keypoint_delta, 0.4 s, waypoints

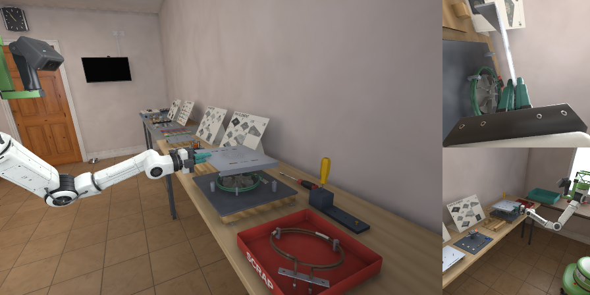R -73 305 880, 91 0 42, 0 -100 0, 7. Base. Camera 479, -2 29 96, 100 5 0

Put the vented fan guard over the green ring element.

R500501500500488501499502501 B500482500
